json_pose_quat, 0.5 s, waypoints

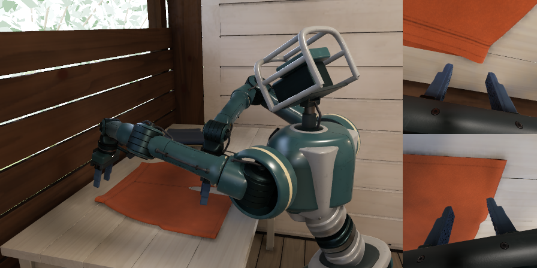R 267 182 901, 15 12 -98, -67 74 -1, 53. L 666 289 879, 25 13 -96, -41 91 1, 53. Base. Camera -404 901 1395, 66 -70 -29, -74 -68 -3
{"right": {"position": [0.267, 0.182, 0.901], "rotation": [0.092, -0.357, 0.929, 0.030], "gripper": 0.053}, "left": {"position": [0.666, 0.289, 0.879], "rotation": [0.139, -0.208, 0.967, 0.037], "gripper": 0.053}, "base": [0.000, 0.000, 0.000]}

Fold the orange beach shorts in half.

{"right": {"position": [0.254, 0.201, 0.871], "rotation": [0.095, -0.384, 0.918, 0.032], "gripper": 0.050}, "left": {"position": [0.671, 0.289, 0.865], "rotation": [0.148, -0.221, 0.963, 0.038], "gripper": 0.050}}
